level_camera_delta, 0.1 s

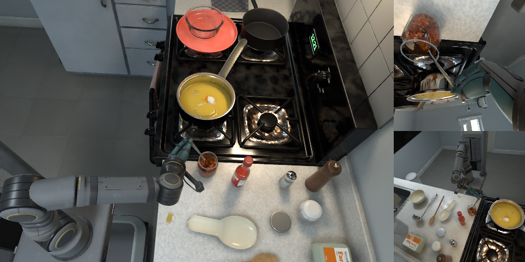R 18 781 406, 51 3 86, -52 81 28, 0, tips 13 34 104, 20 46 106, 5 45 105. Camera 1833, 5 87 49, 100 -5 0

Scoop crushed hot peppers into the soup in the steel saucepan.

R485501510490500484500t500507497i500495498m500499499
